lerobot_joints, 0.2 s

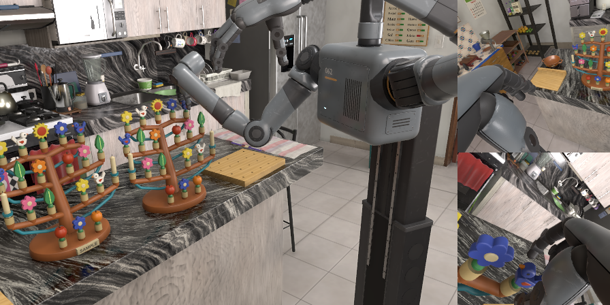R joints 34 9 45 98 -54 -92 27, 416 -624 354, -12 -19 -97, 5 -98 19, 32, tips 17 13 123, 26 79 125, 6 44 75, -13 40 66. L joints 78 100 -40 106 119 -73 27, 531 278 641, -3 -34 -94, -96 26 -7, 96, tips 17 13 122, 29 -106 123, 6 -107 125, -18 -107 121. Torso joints 885. Base. Camera 836 969 743, -33 -88 -35, -93 36 -3
{"right_j1.pos": 34.1, "right_j2.pos": 9.3, "right_j3.pos": 45.0, "right_j4.pos": 98.3, "right_j5.pos": -53.6, "right_j6.pos": -92.5, "right_j7.pos": 27.1, "right_grip.pos": 33, "right_thumb_x.pos": 16.9, "right_thumb_y.pos": 13.2, "right_thumb_z.pos": 123.5, "right_index_x.pos": 26.4, "right_index_y.pos": 78.8, "right_index_z.pos": 125.2, "right_middle_x.pos": 5.6, "right_middle_y.pos": 43.8, "right_middle_z.pos": 74.6, "right_ring_x.pos": -13.1, "right_ring_y.pos": 40.2, "right_ring_z.pos": 66.4, "left_j1.pos": 78.2, "left_j2.pos": 99.9, "left_j3.pos": -39.8, "left_j4.pos": 106.0, "left_j5.pos": 119.2, "left_j6.pos": -73.5, "left_j7.pos": 27.0, "left_grip.pos": 100, "left_thumb_x.pos": 16.9, "left_thumb_y.pos": 12.7, "left_thumb_z.pos": 122.0, "left_index_x.pos": 29.1, "left_index_y.pos": -106.0, "left_index_z.pos": 123.5, "left_middle_x.pos": 5.6, "left_middle_y.pos": -106.9, "left_middle_z.pos": 124.6, "left_ring_x.pos": -18.0, "left_ring_y.pos": -107.0, "left_ring_z.pos": 121.0, "t1.pos": 884.7, "forward.pos": 0.0, "left.pos": 0.0, "turn_left.pos": 0.0}

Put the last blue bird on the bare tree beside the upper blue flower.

{"right_j1.pos": 36.0, "right_j2.pos": 10.8, "right_j3.pos": 44.7, "right_j4.pos": 98.3, "right_j5.pos": -54.0, "right_j6.pos": -94.2, "right_j7.pos": 25.5, "right_grip.pos": 33, "right_thumb_x.pos": 16.9, "right_thumb_y.pos": 12.6, "right_thumb_z.pos": 123.5, "right_index_x.pos": 26.8, "right_index_y.pos": 78.8, "right_index_z.pos": 125.2, "right_middle_x.pos": 5.6, "right_middle_y.pos": 43.8, "right_middle_z.pos": 74.7, "right_ring_x.pos": -13.3, "right_ring_y.pos": 40.7, "right_ring_z.pos": 66.0, "left_j1.pos": 78.1, "left_j2.pos": 99.8, "left_j3.pos": -39.8, "left_j4.pos": 106.0, "left_j5.pos": 119.2, "left_j6.pos": -73.5, "left_j7.pos": 27.0, "left_grip.pos": 100, "left_thumb_x.pos": 16.9, "left_thumb_y.pos": 12.7, "left_thumb_z.pos": 122.0, "left_index_x.pos": 29.1, "left_index_y.pos": -106.0, "left_index_z.pos": 123.5, "left_middle_x.pos": 5.6, "left_middle_y.pos": -106.9, "left_middle_z.pos": 124.6, "left_ring_x.pos": -18.0, "left_ring_y.pos": -107.0, "left_ring_z.pos": 121.0, "t1.pos": 884.8, "forward.pos": 0.0, "left.pos": 0.0, "turn_left.pos": 0.0}
